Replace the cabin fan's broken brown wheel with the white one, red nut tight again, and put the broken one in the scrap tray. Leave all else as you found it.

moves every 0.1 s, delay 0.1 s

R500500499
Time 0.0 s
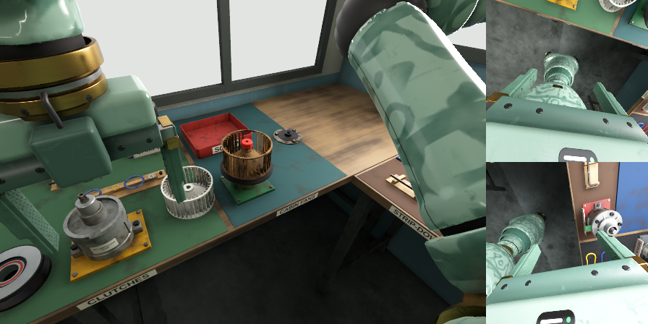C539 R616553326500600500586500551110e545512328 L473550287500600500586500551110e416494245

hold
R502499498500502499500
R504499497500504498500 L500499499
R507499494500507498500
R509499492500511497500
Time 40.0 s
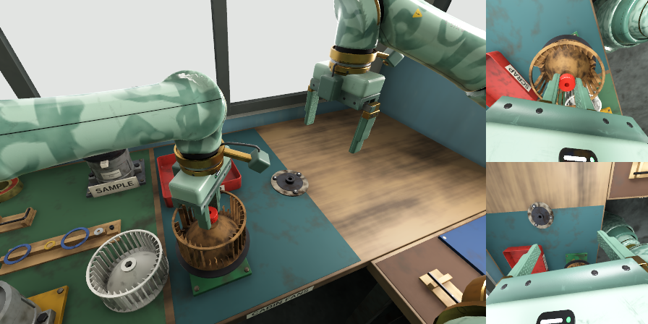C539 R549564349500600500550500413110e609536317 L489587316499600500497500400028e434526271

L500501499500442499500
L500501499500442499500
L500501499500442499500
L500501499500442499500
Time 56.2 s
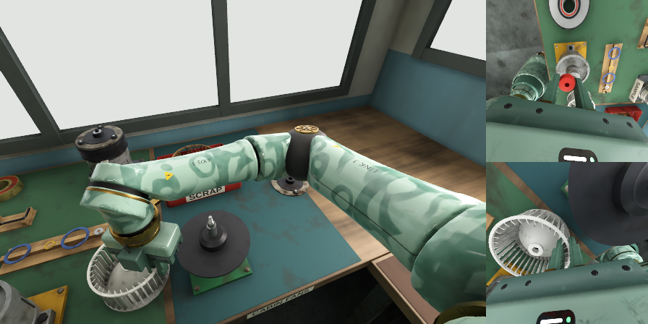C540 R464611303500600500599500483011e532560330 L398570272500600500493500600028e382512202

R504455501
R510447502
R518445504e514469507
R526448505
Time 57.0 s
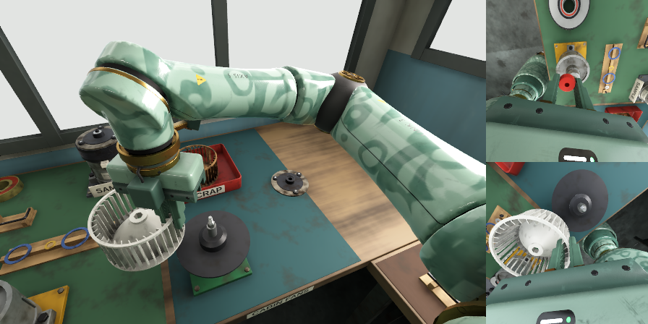C539 R482575308500600500599500483011e550537335 L398571272500600500493500600028e382512202

R553489512500499500500e553498501
R549499511
R535510508
R519514504
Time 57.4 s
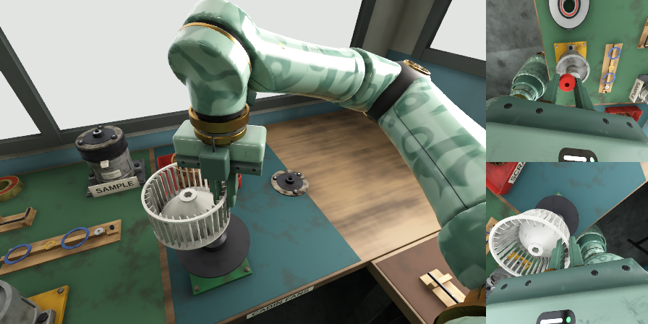C540 R502572312499600500599501484011e570537335 L398571272500600501493499600028e382512202

R507511501
R502504500
hold
hold
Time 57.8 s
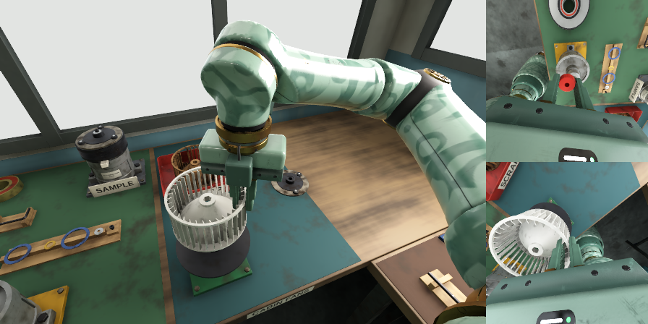C539 R505576313500600500599500484011e572539335 L398571272500600500493499600028e382512202

hold
hold
R500507499
R500515499
R500520500
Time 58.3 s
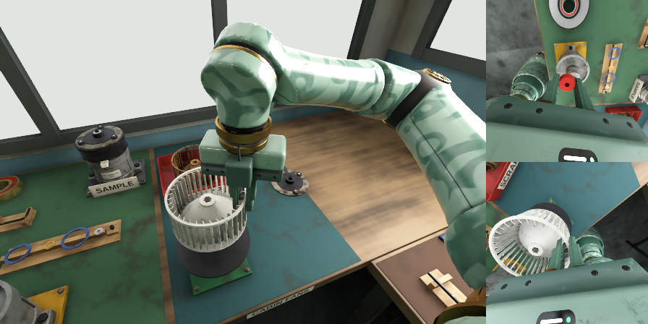C539 R505579313500600500599500484011e573541335 L398571272500600500493499600028e382512202

R500520500
R500518500
R501516499
R501513499
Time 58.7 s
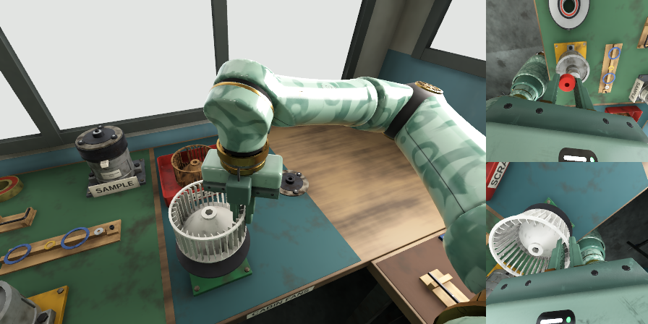C539 R505586313500600500599500484011e573545334 L398571272500600500493500600028e382512202

R500510499
R500508500
R500507499
R500505499
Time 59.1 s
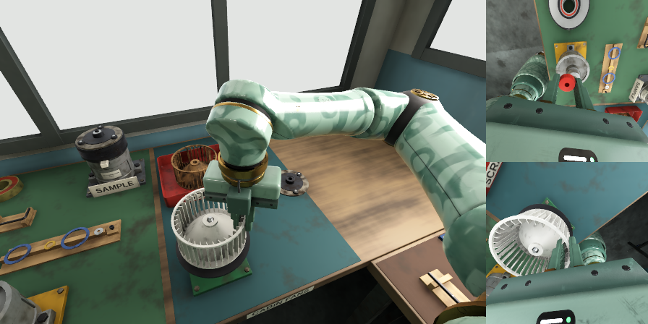C539 R505591313500600500599500484011e574548334 L398571272500600500493499600028e382512202

R500501499500500501500
hold
hold
R500500500500500500522
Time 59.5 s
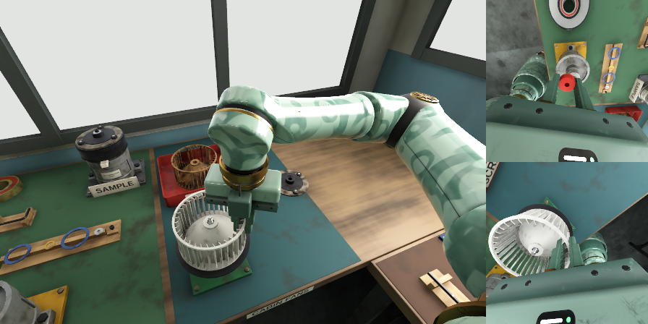C540 R505592313499600500599501484011e574548334 L398571272500600500493500600028e382512202

hold
hold
hold
R501492499 L506499502
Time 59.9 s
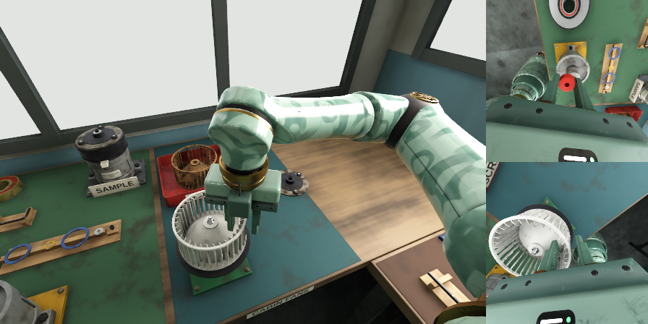C539 R505592313499600500599501484033e574548334 L398571272500600500493500600028e382512202

R501477499 L517500507
R504464503 L530500514
R511457509 L540500519
R522463518500500499540 L547500522
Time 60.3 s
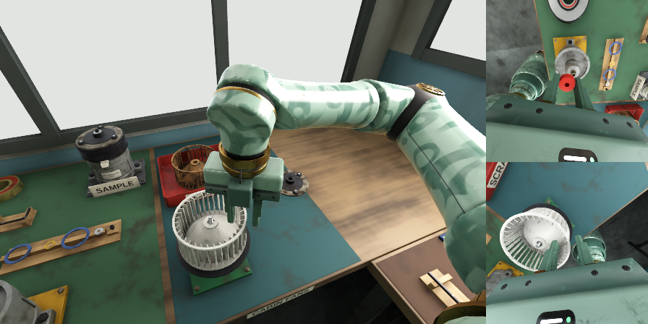C539 R506581314499600500599501484033e576540334 L406571277499600500493500600028e385508210

R533477528500500500540e536487488 L550500522
R540490534500500500540e544496484 L550500523
R542495536500500500537e543500482 L550500523
R542496536e540497480 L550500523
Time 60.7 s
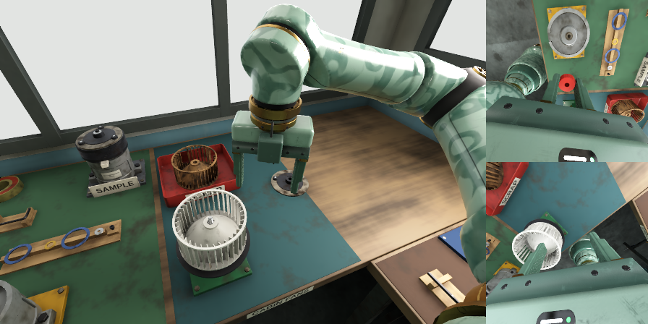C539 R520573326499600500599501484098e592537328 L426571286499600500493500600028e394502226

R542497536e534497480 L549500523
R542497535 L550500523
R540497533 L550500523
R533498529500501499500 L549499523
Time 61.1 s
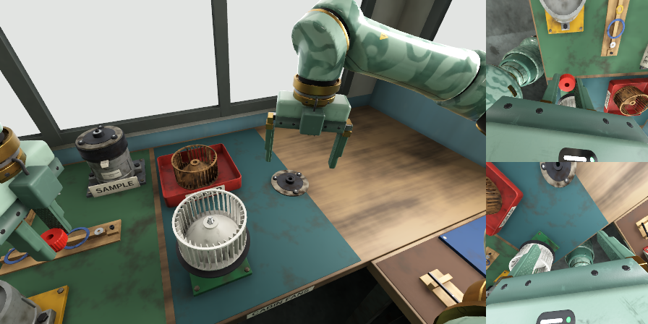C539 R537571340499600500599501484110e606537320 L447571295499600500493500600028e407498241

R524498521 L549500523
R514499512 L549500523
R506499505 L549500523
R502500501 L549500523
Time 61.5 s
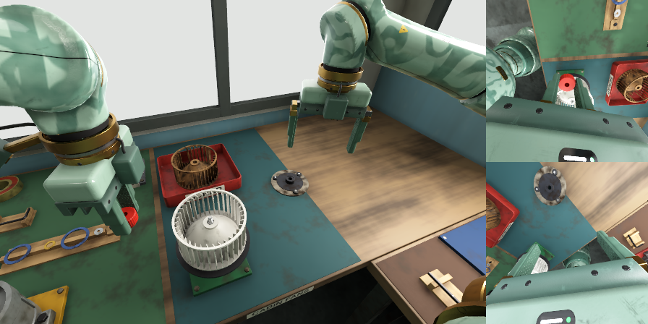C540 R546571348499600499599501483110e608537317 L470572306499600500493500600028e424499254

L549502524
L543510521
L533521516501500499500
L520526509
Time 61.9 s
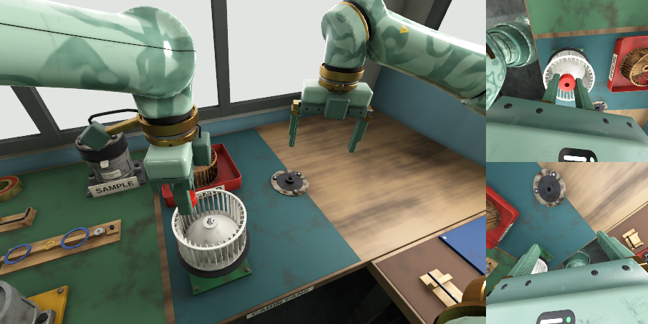C540 R546571348499600500599500483110e608537317 L487576314499600500493500600028e439504263

L508523505
L501515501
L499507500
hold
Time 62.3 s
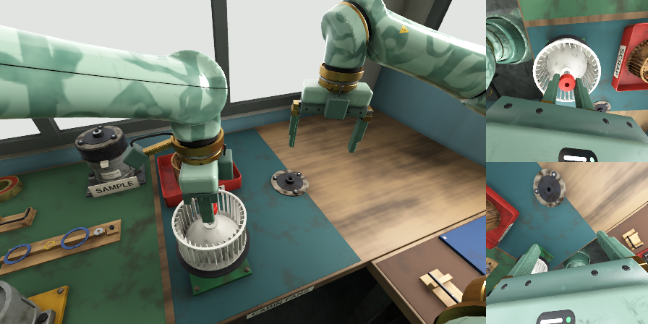C540 R546571348500600500599500483110e609537317 L490583316500600500493500600028e441508266

hold
hold
hold
L500502499
L500505499
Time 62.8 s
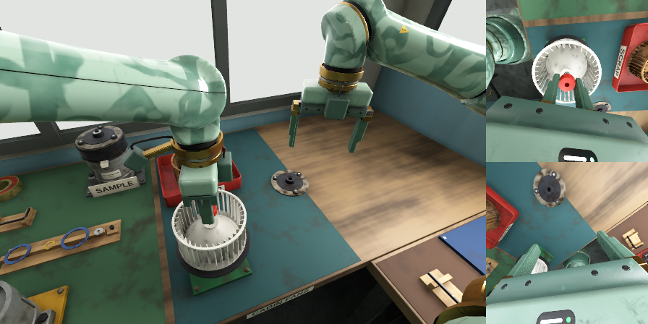C539 R546571348499600500599500483110e608537317 L489584316500600501493499600028e441508266

L500507500
L500507500
L500506500
L500506499
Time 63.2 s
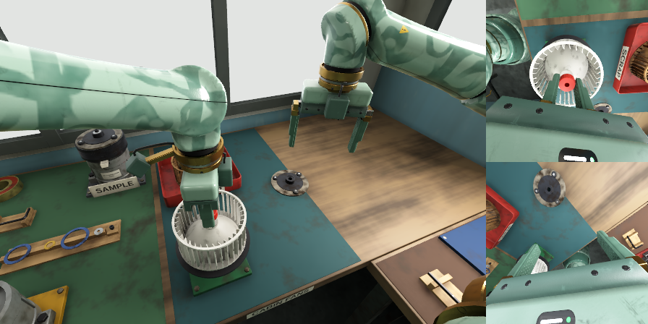C540 R546571348499600500599500483110e608537317 L490587316500600501493499600028e441510267

hold
hold
hold
L500502499500522500500
L500502499500545501500
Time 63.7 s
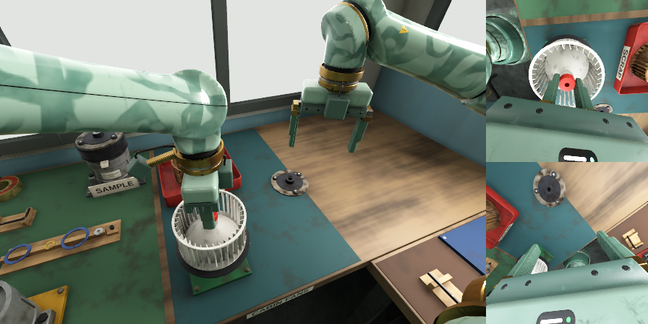C539 R546571348499600500599500483110e608537317 L489587316500600500503500600028e440511267

L500502499500556501500
L500502499500558500500
L500502499500558500500
L500501500501557500500
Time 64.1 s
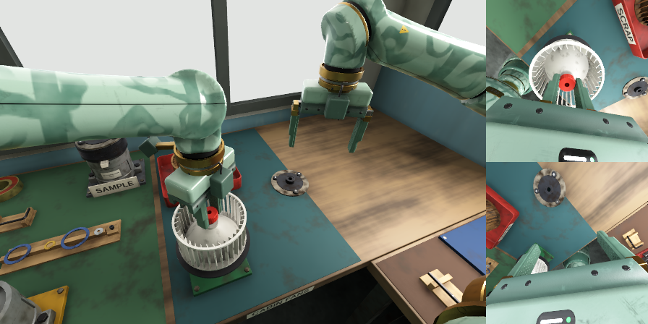C539 R546571348499600500599500483110e608537317 L489587316500600500568500574028e436520270

L500501499501557500500
L500501499501558500500
L501501499501558500500
L501501499501557500500
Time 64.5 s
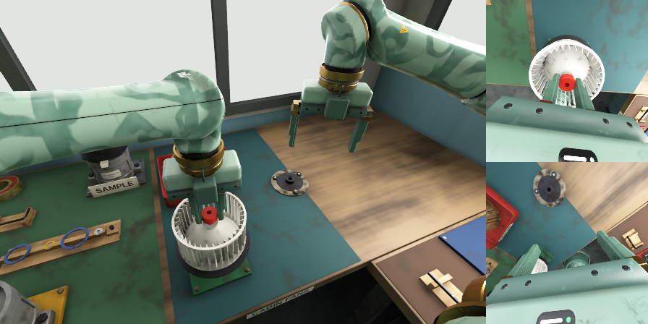C540 R546571348499600500599500483110e608537317 L489587316500600500600500501028e433529271

L501501499501557500500
L501501499501558500500
L501501499501558500500
L501501499501557501500
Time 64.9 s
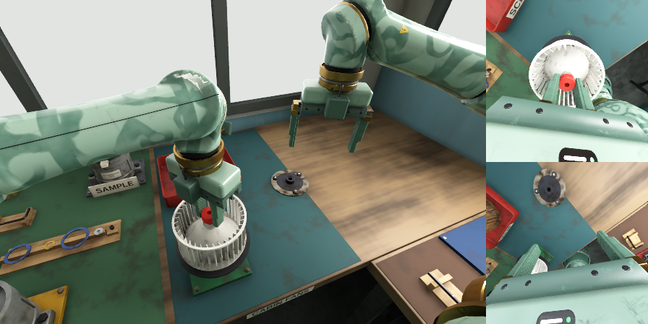C540 R546571348499600500599500483110e609537317 L489587316500600500562500421028e432537272

L501501499501557501500
L501500499501558500500e504525502
L501500499501558500500
L501500499501558500500
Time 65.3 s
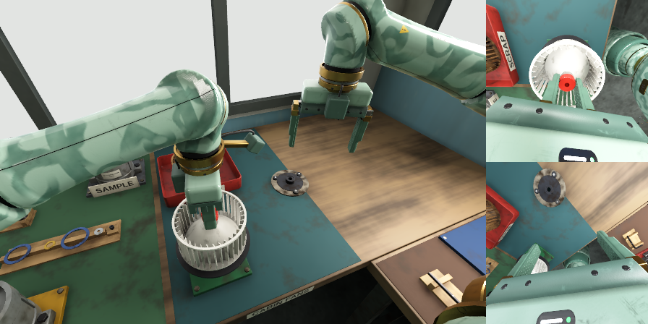C540 R546571348499600500599500483110e609537317 L489587316500600500485500401028e433546273

L501500499501557500500
L501500499501557500500
L501500499501558500500e503514499
L501500499501558500500e501508499
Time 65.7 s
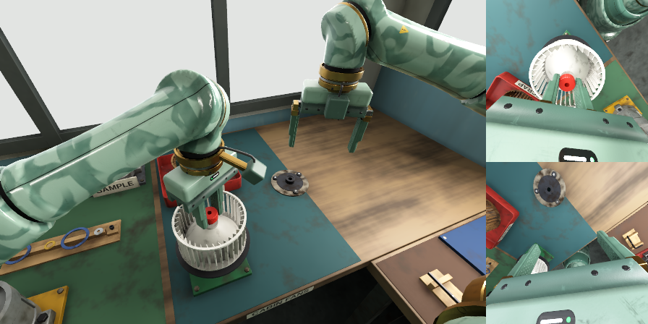C540 R546571348499600500599500483110e609537317 L489587316499600500424499435028e436552273

L500500499501558500500e499504499
L500500499501557499500e497501499
L500500499501557499500e497501499
L500500499501557500500e499501500
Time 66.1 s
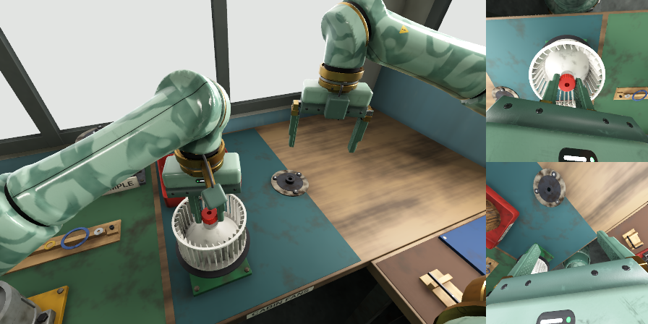C540 R546571348499600500599500483110e608537317 L489588316499600500401499511028e435552273

L500500499501557500500e500503500
L500500499500557500500e499502499
L500500499501557500500e500502500
L500500499501557500500
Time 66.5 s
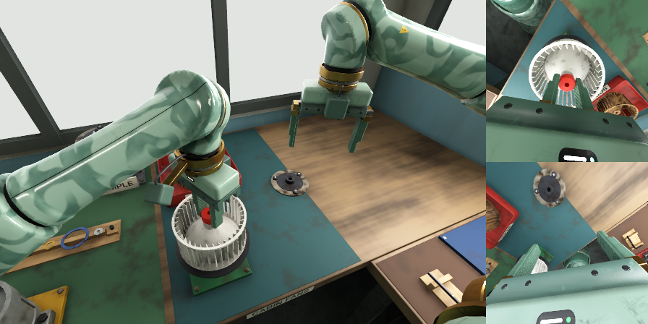C540 R546571348499600500599500483110e608537317 L489588316499600500440499580028e435553273

L500499499500557500500
L500499499500553500500
L500499499501534500500
L500499499500514500500
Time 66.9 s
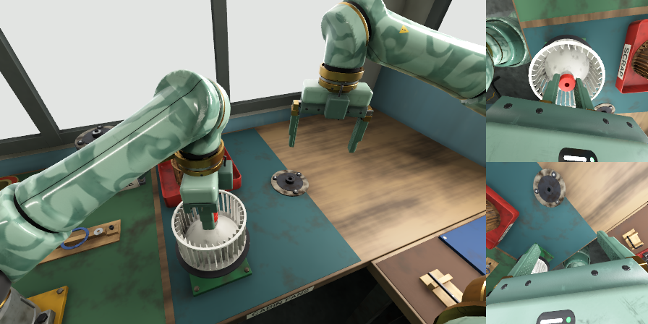C540 R546571348499600500599500483110e608537317 L489588316500600500512500599028e438558272

hold
hold
L500499499500499500510
L500499499500499500509
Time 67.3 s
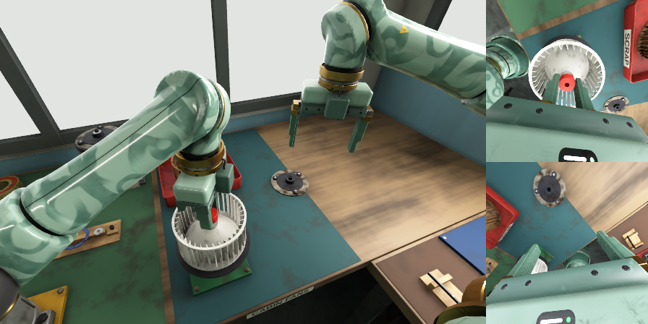C540 R546571348499600500599500483110e608537317 L489588316500600500518500598028e438558272

hold
hold
L500500500500496500500
L500500500500477500500
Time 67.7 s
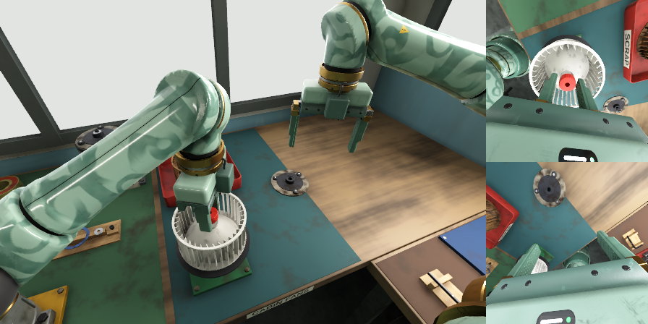C540 R546571348499600500599500483110e608537317 L489588316500600500517500599037e438558272

L500500499500456500500
L500499499500445500500e491483500
L500499500500442499500
L500499500500442499500
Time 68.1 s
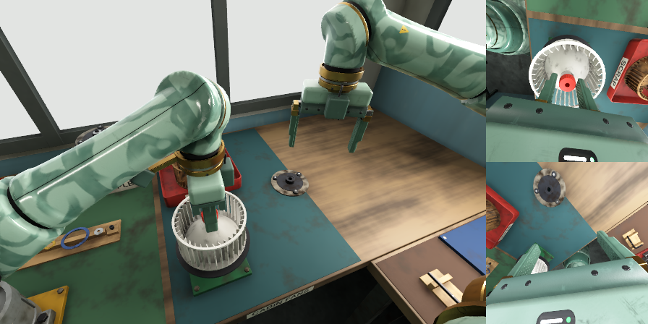C539 R546571348499600500599500483110e608537317 L489588316500600500447500585037e435551273

L500499500500442500500
L500499499500442500500
L500500499500442500500
L500500499500442499500
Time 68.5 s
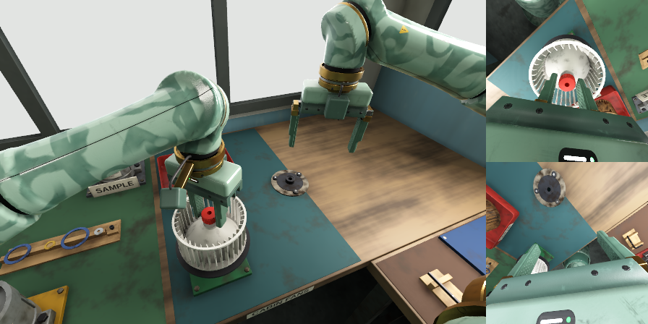C540 R546571348499600500599500483110e608537317 L489588316500600501404499527037e433542273

L500499500500442499500
L500499500500442500500
L500499499500442500500
L500499499500442499500
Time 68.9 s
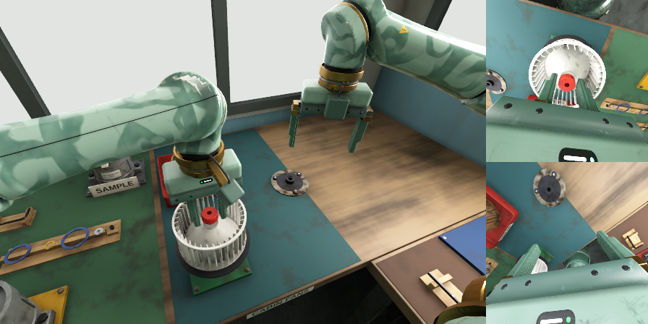C540 R546571348500600500599500483110e609537317 L489588316499600501416500446037e432533272

L500499499500442499500
L500500500499442499500
L501500499499442499500
L500499499499442500500
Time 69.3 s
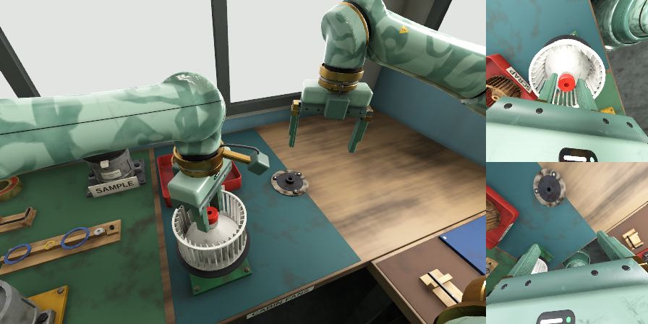C539 R546571348500600500599500483110e609537317 L489588316500600501483501401037e434524270

L500499499500442500500
L500499500500442500500
L500500500500442499500
L500499500500442499500e504490497
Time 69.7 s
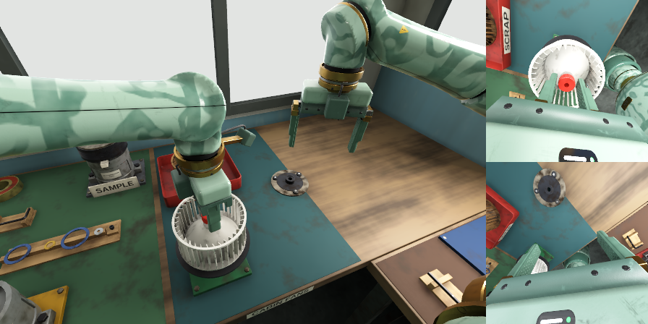C539 R546571348499600500599500483110e608537317 L490588316500600501570501429037e438516269

L500499499500443500500e501499500
L499500499499443500500e500499499
L500500499500442499500e500498499
L500500499500441499500e498501500
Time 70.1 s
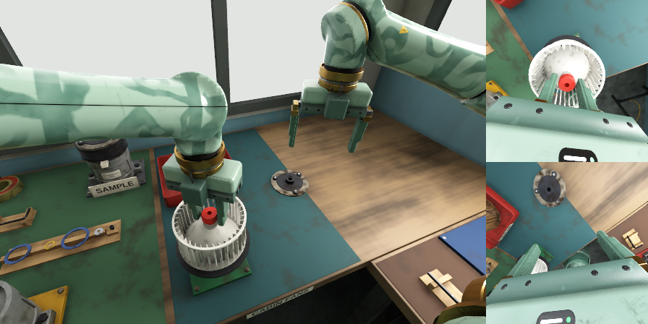C539 R546571348499600500599500483110e608537317 L490588316500600501600500504037e438515268

L500499499500442499500e498503501
L500499500500442500500e500502501
L500499499500442500500
L501499499500442499500
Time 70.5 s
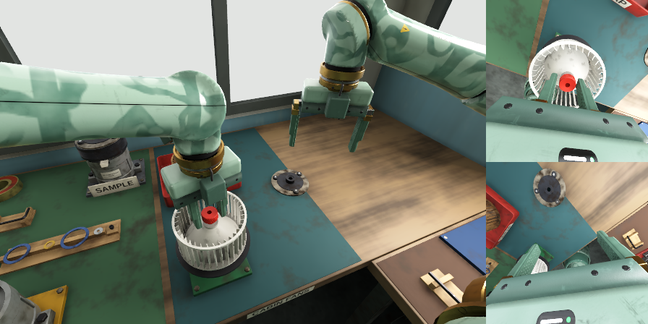C540 R546571348499600500599500483110e609537317 L490588316500600501564500577037e439514268

L500500499500446499500
L500500500500465500500
L500500500500486500500
L500499500
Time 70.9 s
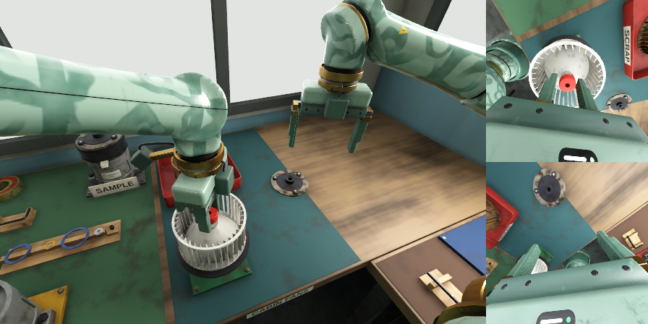C540 R546571348500600500599500483110e608537317 L490588316500600500517500598037e442509267

L499499500500500500463
hold
L500500499
hold
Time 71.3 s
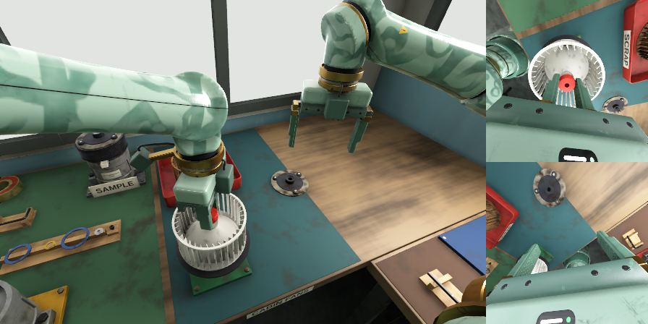C540 R546571348499600500599500483110e608537317 L489588316500600500517500599028e442509267

L500500499500505500500
L500500499500524500500
L501500499500545500500
L501500499500556500500
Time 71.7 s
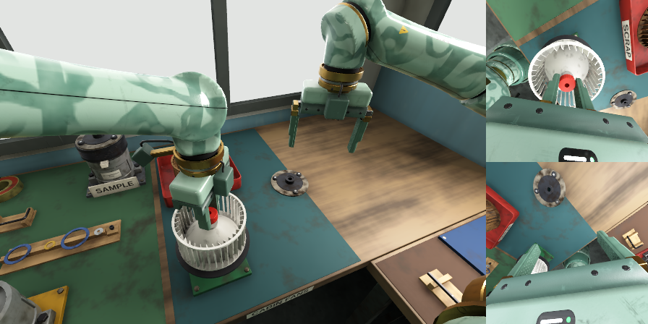C540 R546571348499600500599500483110e608537317 L489588316500600500547500588028e439513268

L501500499500558500500
L501500499500558500500
L501500499501559500500
L501500499501559500500
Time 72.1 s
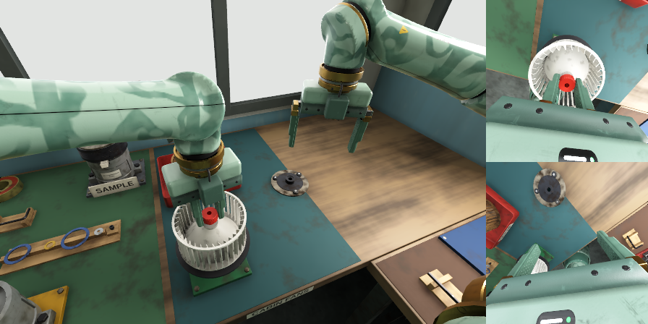C540 R546571348499600500599500483110e609537317 L490588316500600500597500525028e435522270

L500500498501559501500
L500499498501558500500
L500499499500559500500
L500499499500559501500
